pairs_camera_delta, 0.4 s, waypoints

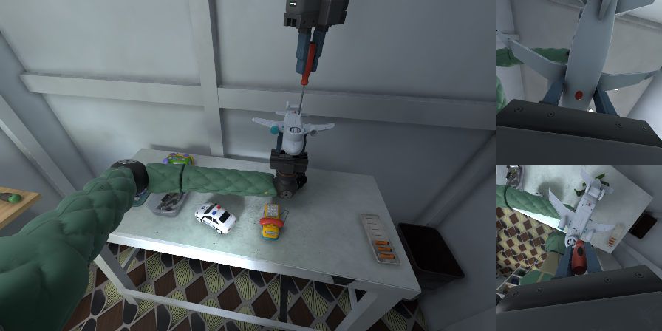R 126 -214 432, 1 74 67, 88 -33 35, 22. L 124 -89 559, 0 -77 -64, -99 -10 13, 51. Base. Head 9 39. Camera 684, 0 -77 -64

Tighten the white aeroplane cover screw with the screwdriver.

R: position x=-6 y=+16 z=+9 rotation rx=-0.9 ry=-0.5 rz=-0.1 grip=-22 | L: position x=+1 y=+0 z=+0 rotation rx=+0.0 ry=-0.1 rz=+0.0 grip=-10 | base forward=+0 left=+0 turn_left=+0.0
